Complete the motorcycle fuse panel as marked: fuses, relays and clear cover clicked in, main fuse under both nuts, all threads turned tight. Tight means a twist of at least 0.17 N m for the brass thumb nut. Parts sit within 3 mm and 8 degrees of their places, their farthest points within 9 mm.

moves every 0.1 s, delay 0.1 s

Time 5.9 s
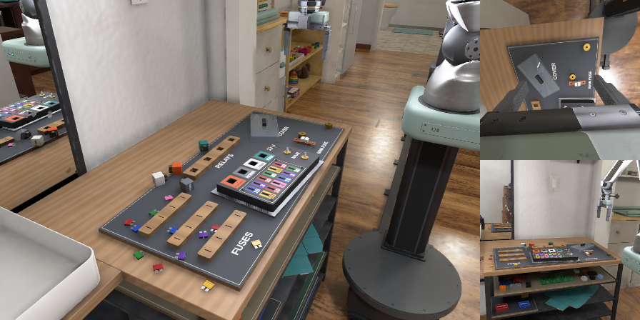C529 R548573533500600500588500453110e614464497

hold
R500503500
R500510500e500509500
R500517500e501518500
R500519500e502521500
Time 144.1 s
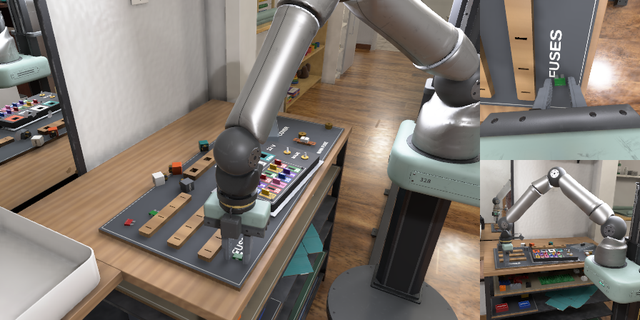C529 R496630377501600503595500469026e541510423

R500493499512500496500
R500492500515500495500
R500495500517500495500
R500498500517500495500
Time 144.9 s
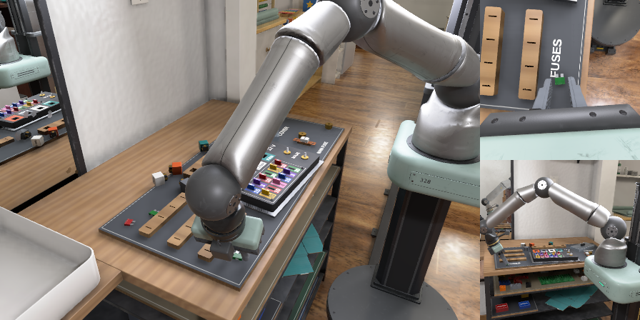C529 R496627377516586548595500469026e540525402

R500500500516500495500
R500501501517500495500
R500501501517500495500
R500500501516500495500
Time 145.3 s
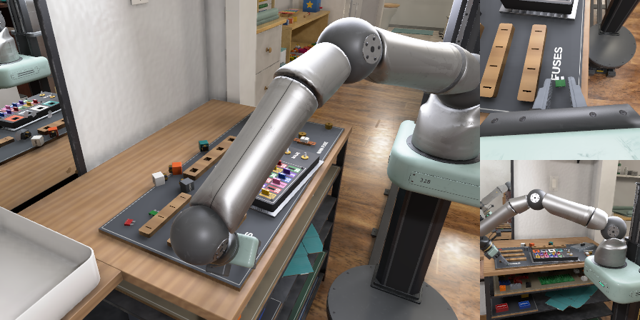C529 R496627377523570568595500469026e540541391

R501500501514499495500
R501501500512499496500
R500501500507500498500
hold
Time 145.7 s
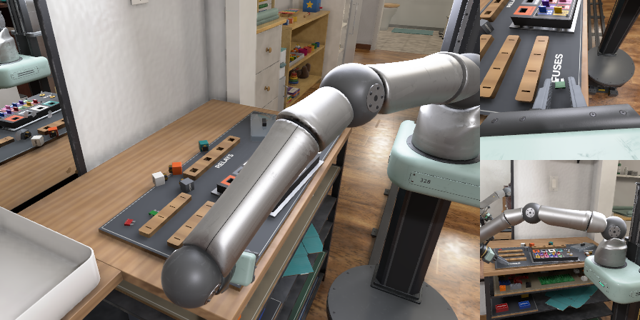C529 R496628377526556579595500469026e541553385

hold
hold
R500502500
R500504500
hold
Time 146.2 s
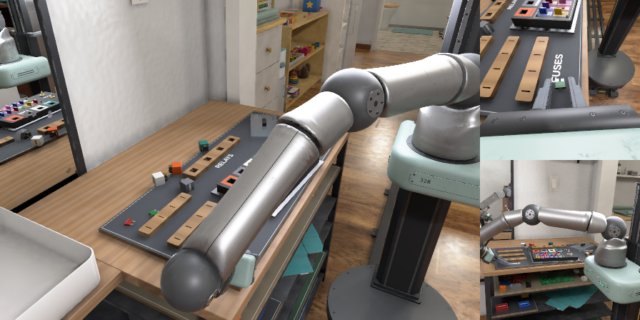C529 R496628378526556579595500469026e541554385

hold
hold
R500501500500500500474
hold
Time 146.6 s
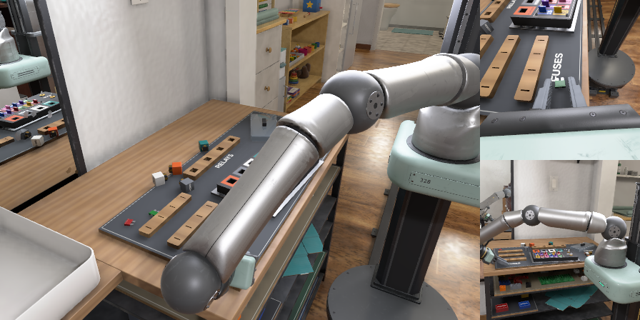C529 R496628378526556579595500469017e541554385

hold
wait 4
Re503499496
hold
R500500500e505497495
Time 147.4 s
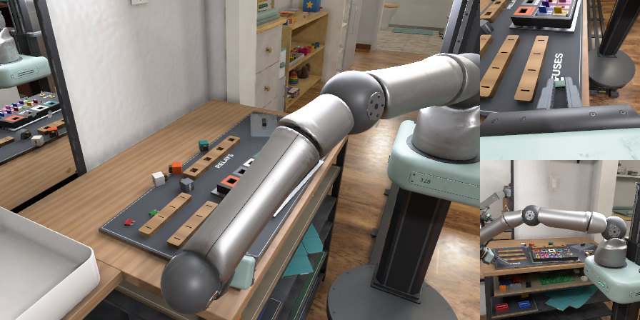C529 R496628378526556579595500469017e542554384

R500494500496500502500e504480499
R500486501491501505500
R502478506487501507500
R505473511485501508500
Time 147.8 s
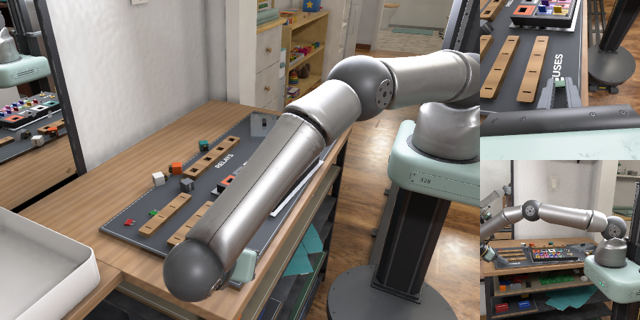C529 R496625378523564573595502468017e543538387

R510470519484502509500
R513472527483502509500
R516478534483502508500
R519486539484502508500
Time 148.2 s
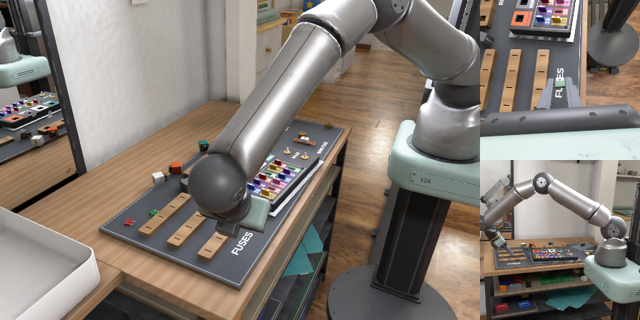C529 R501612388514583554593507465017e551506404

R520493541484502508500
R520496541483502508500
R520498540483502507500
R520499540484502507500
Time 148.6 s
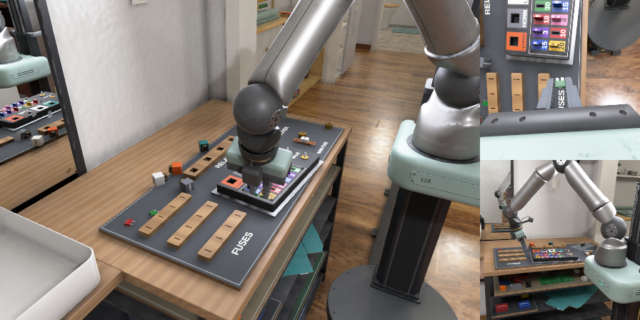C529 R510609406504595531591509460017e563487422

R519500540484502507500
R519500540483503507500
R519500541483503507500
R519500540483502507500
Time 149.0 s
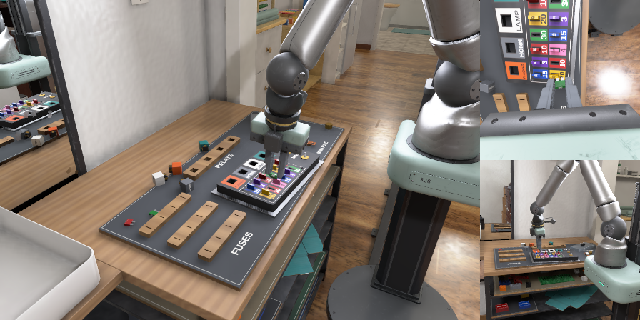C529 R519609424493600506588509454017e576477440

R516500535485502506500e521493537
R514500531488502505500e517496532
R513502527488501504500e514499535
R512504526487501504500e511504542
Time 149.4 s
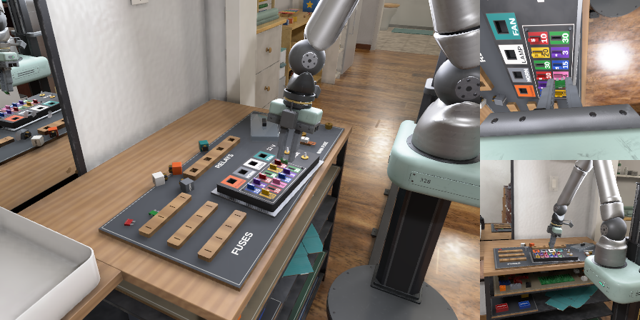C529 R526609439484598485586507450017e584475456

R510506523487501505500e510508547
R509510520487501505500e509514555
R508516517485502505500e509526570
R505518512485502505500e510533573
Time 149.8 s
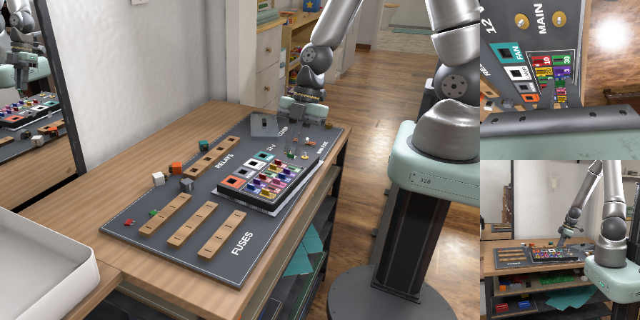C529 R531613448477591466585502447017e588482481

R502515506488501505500e509532557
R500509501492501503500
R500504500
hold
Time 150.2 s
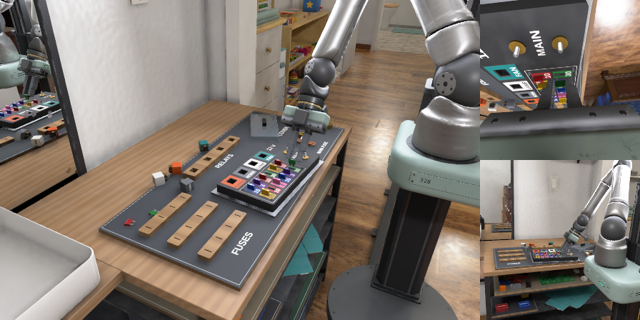C529 R531618450471583453584498445017e591492497

hold
R500502500
R500505500
R500506500
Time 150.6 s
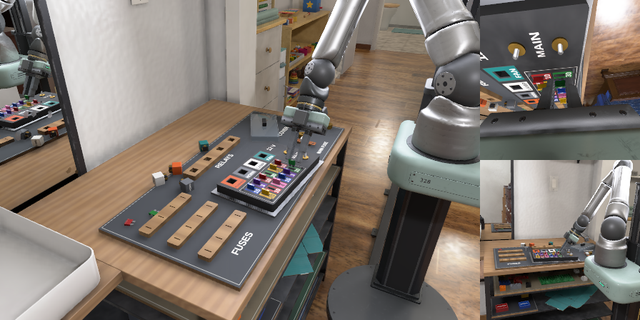C529 R531619450471583453584498445017e590493498

R500505500
R500506500
R500509500
R500512500
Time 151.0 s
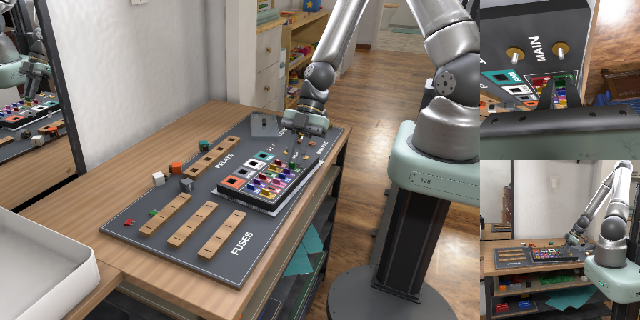C529 R531620450471583452584498446017e590495501

R500513500
R500511500
R500509501
R500505501
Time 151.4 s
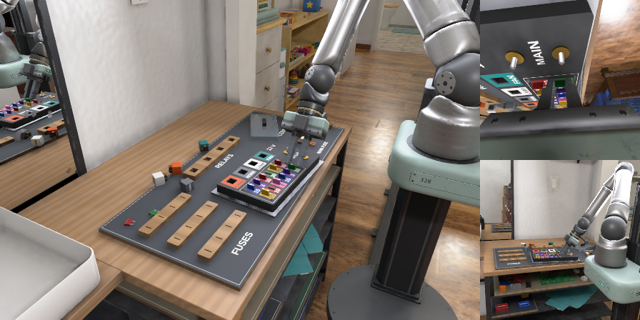C529 R531622450470582451584499446017e591497503

R500500500
R500499500
hold
R500499501500500500500
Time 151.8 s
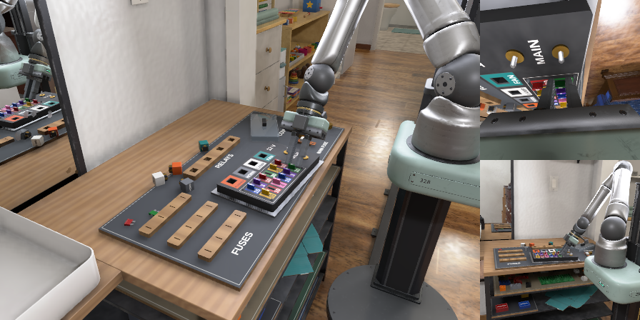C529 R531622450471583453584498445017e589495500

hold
R500499501500500500510
R500499501500500500504
hold
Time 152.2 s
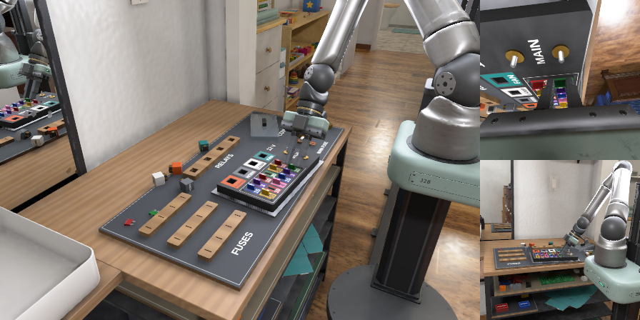C529 R531622450471583453584499445026e590495500

hold
hold
hold
hold
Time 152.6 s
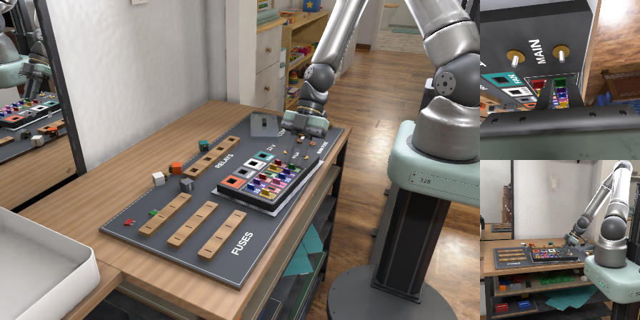C529 R531621450471583453584498446021e590495500

hold
R500493500500503498500
R499485499501506495500
R494480496502508493500
R487479494502510492505
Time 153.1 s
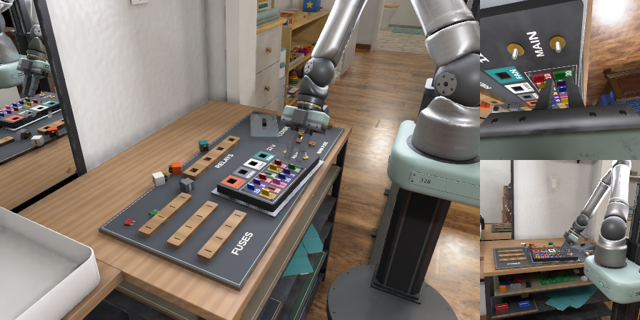C529 R530614449473586457578493437021e589487489

R478483489502511491500
R469490484502511491500
R461496480502511492500
R457499477503512493500
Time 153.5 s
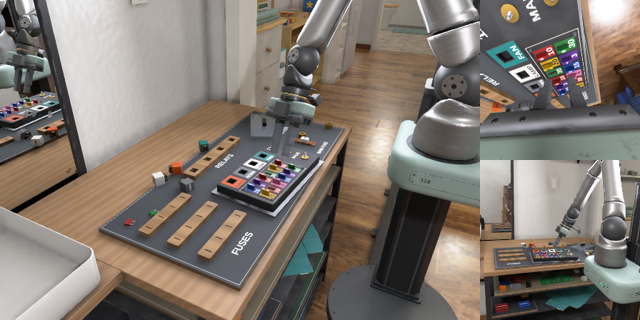C529 R517611443478590463566486426026e579481470

R454500475503512493500
R454500475503512493500
R454500476503512493500
R454500475503512493500
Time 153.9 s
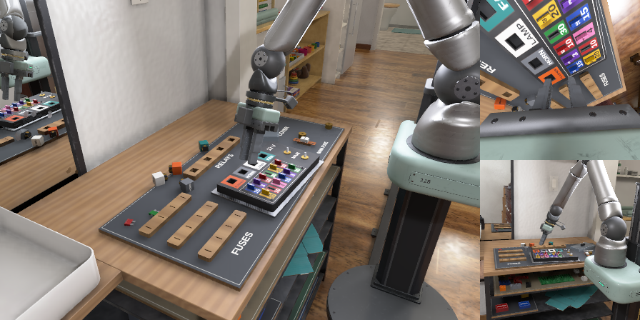C529 R494610432483594472547483414026e565485453

R454500475504512493500
R455500476504512494500
R454501476503513494500
R454501476503513494500
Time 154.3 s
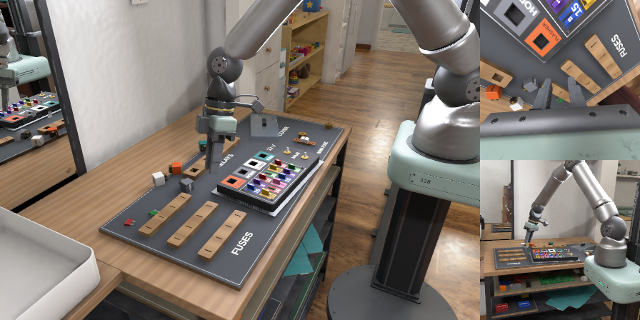C529 R476611422488597479531483406026e552495437

R454501476504512495500
R454501476505513496500
R453503476505513496500
R454506476504513496500
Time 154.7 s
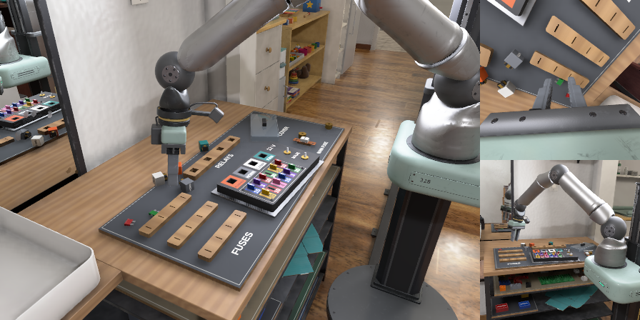C529 R456611412493599488511489401026e540511424

R459513479504513496500
R465519482504512497500
R474522487505512497500
R483522492505512497500
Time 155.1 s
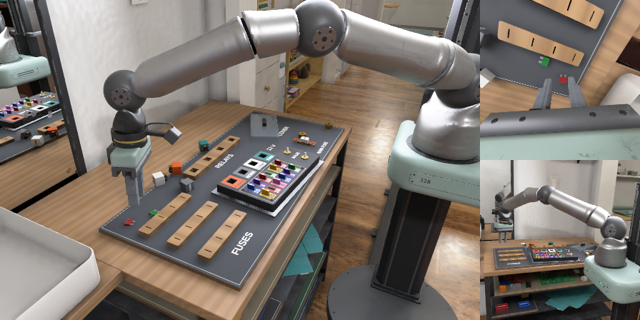C529 R441619404498600496491496400026e529539418

R491518495503510498500
R496513499502507499500
hold
hold
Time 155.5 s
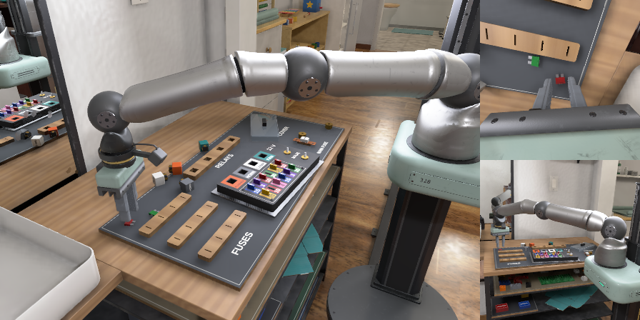C529 R438625403501600500480500402026e526553418

R500499500
hold
hold
R500505500
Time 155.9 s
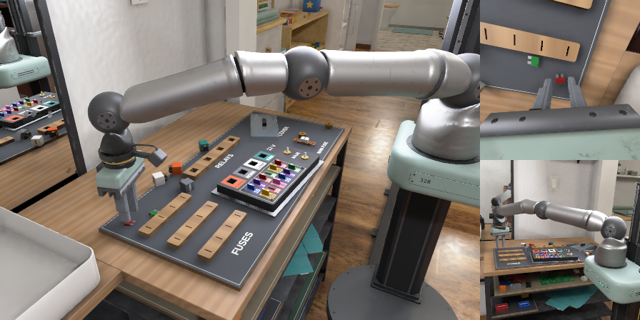C529 R438625403500600500480500402026e527552418

R500509500
R500511500
R500510500
R500508500
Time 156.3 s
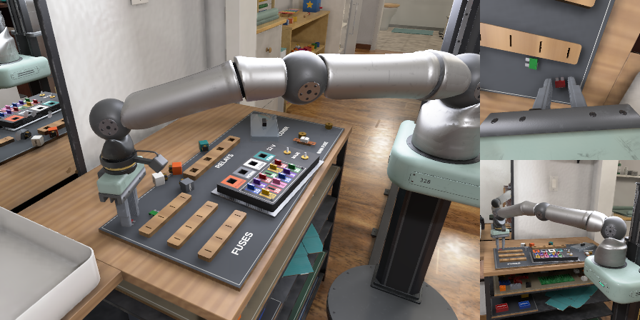C529 R438629403500600500480500402026e526555418

R500506500
hold
hold
R500501500500500500474
hold
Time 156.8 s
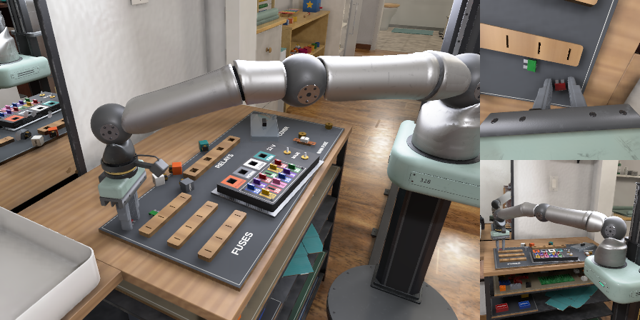C529 R438631403500600500480500402026e526555418

hold
hold
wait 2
R500495499500497500500
R500487500500493500500
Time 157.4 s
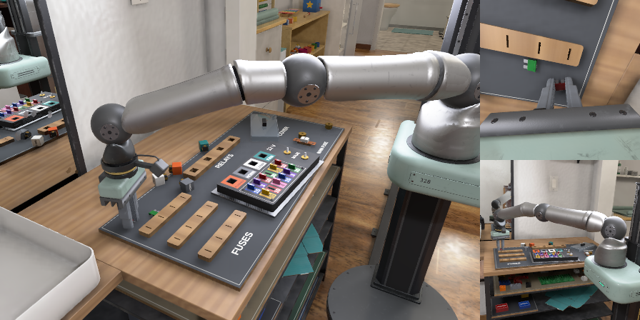C529 R439631403500600500481500402017e526555418

R504480505500489500500
R508478511500487500500
R515482518500486500500
R521490526500486500500
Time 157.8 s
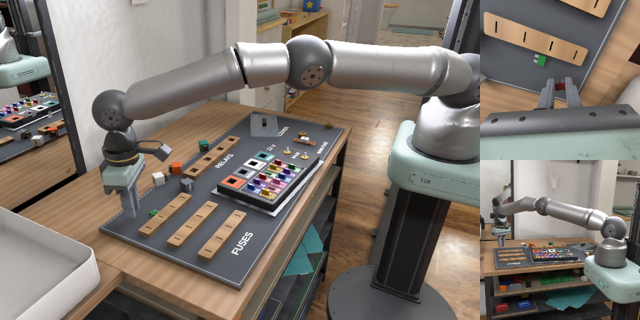C529 R441622406500600500498500400017e529539418

R527495532500486500500
R531498536501486500500
R532499539501486499500
R532500539500486499500
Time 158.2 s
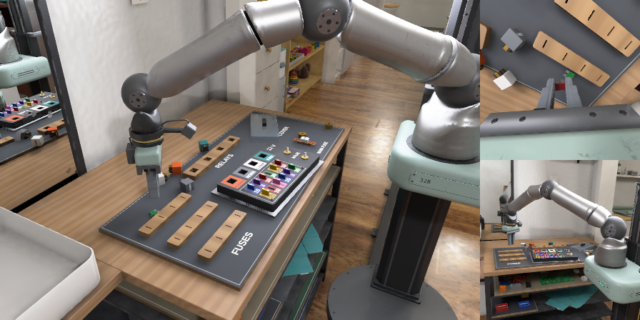C529 R455620423500600500523500403017e535519424

R532501538500486499500
R532500538500486499500
R532500539500486500500
R532500538500486500500
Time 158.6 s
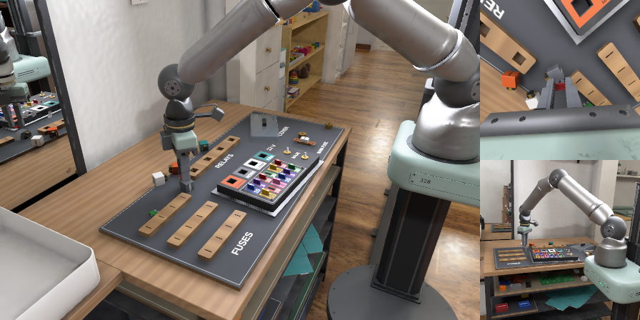C529 R468620438500600500541500409017e542507434

R532500538500486500500
R531501538500486499500
R528504534501486499500
R523508528501486500500
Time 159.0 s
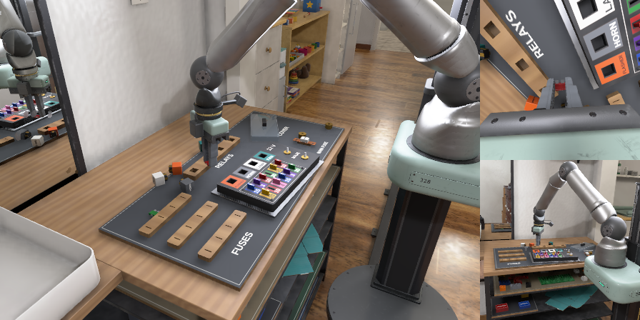C529 R482621455500600500560500420017e547500444

R517514520500486500500
R511519513500487500500
R505518507500489500500
R501512502500493500500
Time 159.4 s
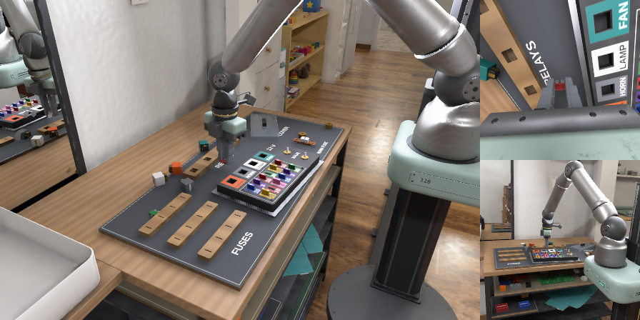C529 R489628463500600500577500436017e547501451

R500508500500497500500
R500505499500499500500
R500502500
hold
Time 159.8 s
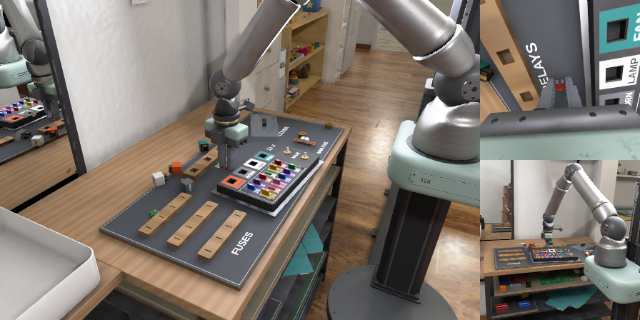C529 R489631463500600500579500438017e546502451

hold
R500500500500500500510
R500500500500500500509
hold
hold
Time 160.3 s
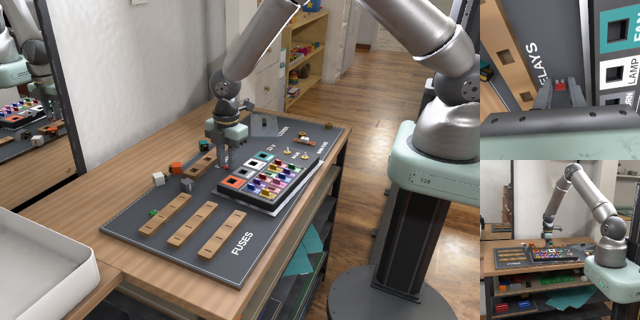C529 R489631463500600500579500438026e546502451

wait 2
R500498500504500497500
R500496500508500494500
R499494499510500492500
R500493500512500490500
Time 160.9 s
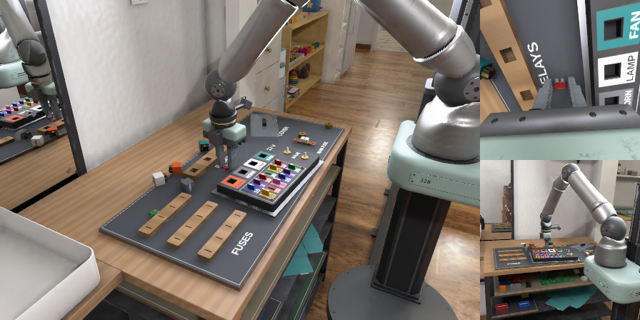C529 R489629463508599510579500438026e544504444

R500495499514500489500
R499497499514500489500
R499500500514500490500
R499500500514500490500
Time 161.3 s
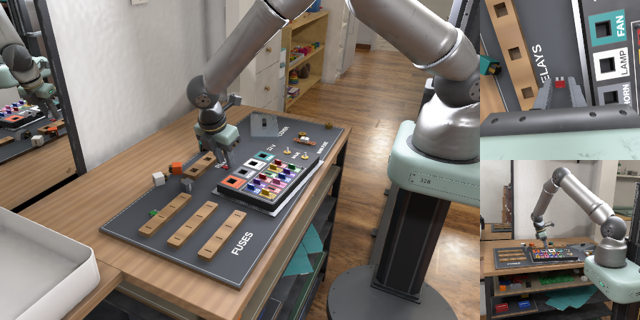C529 R488627463524592530578500438026e539511431

R499500498514500489500
R499500498514500489500
R499501499514500489500
R499501499514499490500
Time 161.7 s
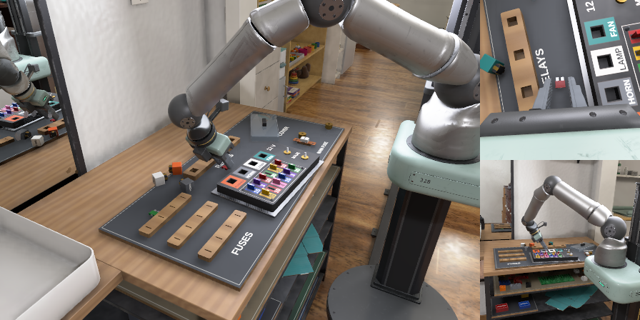C529 R488627462538579548578500438026e534523422

R500500499514499490500
R500500499513500490500
R499501500512500491500
R500501499510500492500
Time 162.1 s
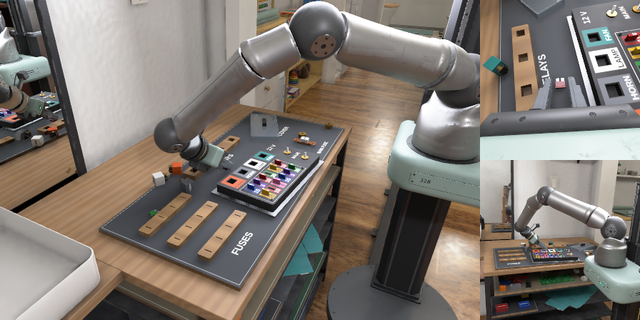C529 R488627461549561562579500438026e530536415

R500500500506500495500
hold
hold
hold
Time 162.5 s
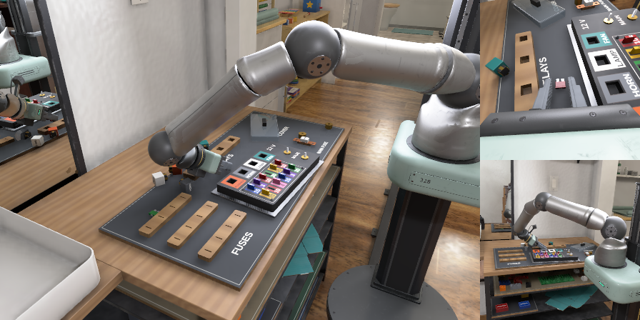C529 R488627461551555566579500438026e529541414

R501503500
R501505500
R500504500
hold
hold
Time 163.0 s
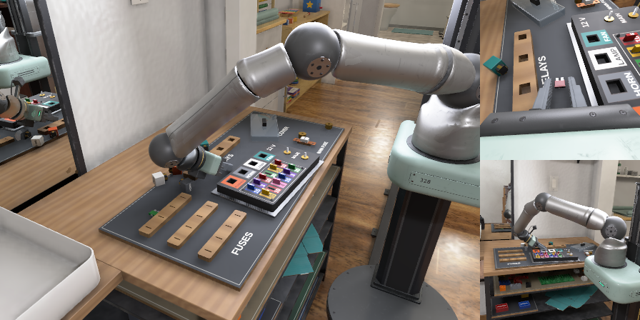C529 R488628461551555566579500438026e529541414

R500502500499500500474
hold
hold
hold
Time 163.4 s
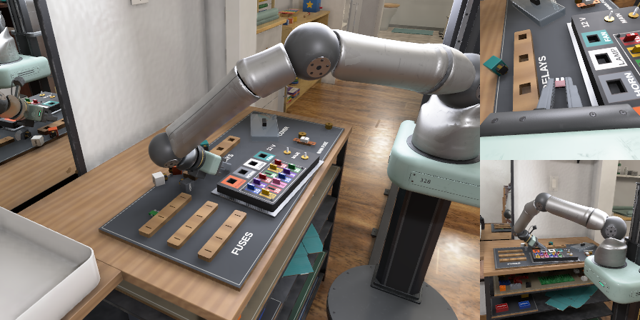C529 R488628462551555566579500438017e529541415

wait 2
R501495500496500503500
R501487500491500506500
R503478498488500508500
R504474495486500509500
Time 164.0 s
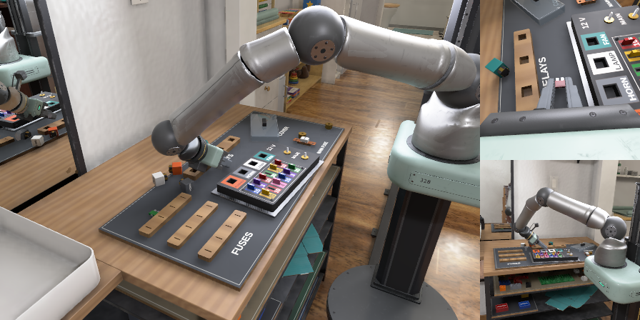C529 R488623461546566559579499439017e532529417

R508473491485500510500
R511476488484500510500
R513484484485500510500
R515491482485499510500
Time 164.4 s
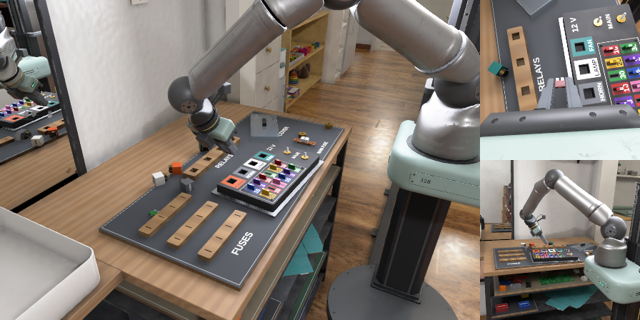C529 R493613456534584541580497439017e543507422

R516495481485499510500
R516497481484500510500
R516499481484500510500
R516500481485499510500
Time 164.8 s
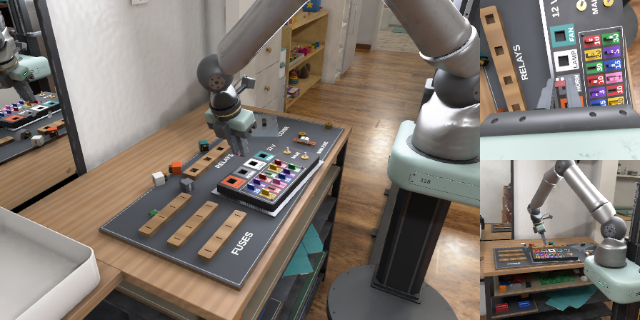C529 R500612447519596520581496441017e554493429

R516500481485499510500
R516500482485500511500
R516500482485500511500
R516500481484499510500
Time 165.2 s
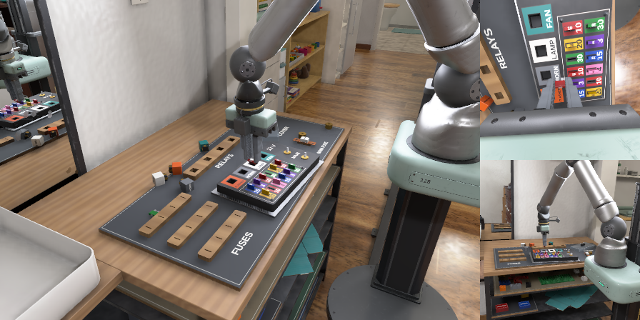C529 R507612439502600498582497443017e564484437

R516500481484499510500
R516500481485499511500
R514501483485499511500
R511502486485499510500e508500541
